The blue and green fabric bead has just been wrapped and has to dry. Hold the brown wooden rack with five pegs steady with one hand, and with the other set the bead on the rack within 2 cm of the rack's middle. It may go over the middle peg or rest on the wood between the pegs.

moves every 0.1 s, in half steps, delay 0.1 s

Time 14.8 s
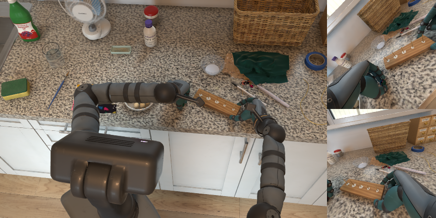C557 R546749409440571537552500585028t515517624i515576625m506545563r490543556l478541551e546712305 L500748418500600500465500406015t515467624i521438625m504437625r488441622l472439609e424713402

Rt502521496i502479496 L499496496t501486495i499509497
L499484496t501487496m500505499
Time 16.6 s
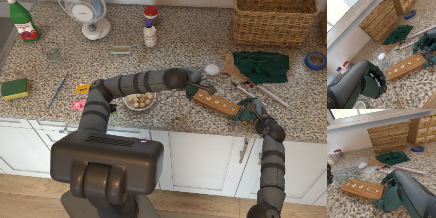C557 R546749409440571537552500585028t515517624i515576626m506545563r490543556l478541551e546712305 L515733418499600500457500410014t515467624i521438625m504437625r488443622l472442609e443711404

L581496498500514500500
L567500496502512498500t501493498e553492491
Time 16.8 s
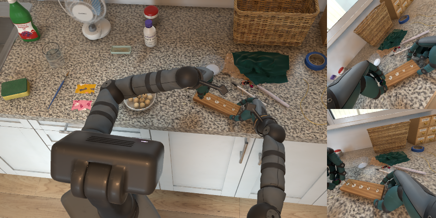C557 R546749409440571537552500585028t515517624i516576626m506545563r490543556l478541551e546712305 L523733418499600499453499412015t515468624i521439625m504438625r488443622l472442609e451710403

L540508496t501490498i500506499m500503499
L516512499502502498500t501489497i500506498
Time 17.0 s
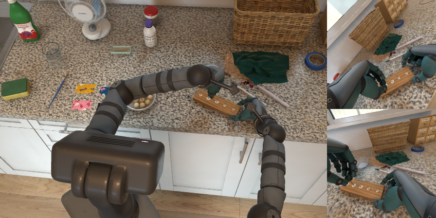C557 R546749409440571537552500585028t515517624i516576626m506545563r490543556l478541551e546712305 L529734418499600500450499414014t515468624i521439625m504438625r488443622l472442609e454710402

L504508497t501490498
Lt501492498
